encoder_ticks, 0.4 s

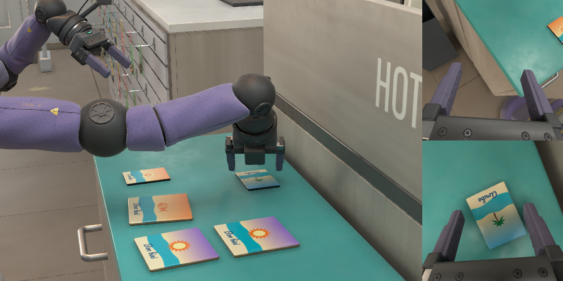R joints 89 21 -45 35 -98 88 -65, 551 -136 33, 17 55 -82, 95 -30 0, 68. L joints 28 68 18 137 -90 78 9, 358 190 145, 64 -48 -60, -61 -79 -2, 68. Torso joints 200. Camera 241 -1167 442, 21 92 -32, 97 -23 -3
3066,2292,1530,2444,936,3046,1306,68,2364,2824,2258,3607,1029,2933,2155,68,200

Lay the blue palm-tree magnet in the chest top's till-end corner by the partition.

3076,2281,1529,2411,933,3040,1290,68,2364,2824,2258,3607,1029,2933,2155,68,200
